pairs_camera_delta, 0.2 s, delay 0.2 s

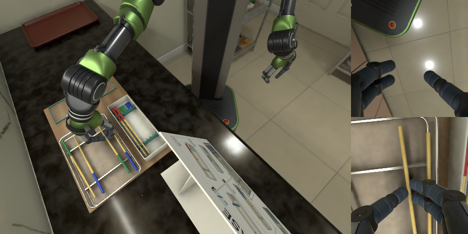R -246 67 593, 12 46 88, 78 -59 21, 2, tips 0 -10 145, 12 8 147, -12 9 147. L 480 -196 847, 7 50 86, 95 -30 10, 40, tips 0 29 146, 12 -28 147, -12 -28 147. Base. Camera 773, -6 -50 -86

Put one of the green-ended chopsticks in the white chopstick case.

R: position x=+0 y=-4 z=-8 rotation rx=+0.1 ry=+0.3 rz=+0.4 grip=-2 thumb thumb_x=+0 thumb_y=+6 thumb_z=-3 index index_x=+0 index_y=-5 index_z=-2 middle middle_x=+0 middle_y=-5 middle_z=-2 | L: position x=+0 y=+0 z=+0 grip=-1 thumb thumb_x=+0 thumb_y=+0 thumb_z=-1 index index_x=+0 index_y=+0 index_z=+0 middle middle_x=+0 middle_y=+0 middle_z=+0 | base forward=+0 left=+0 turn_left=+0.0
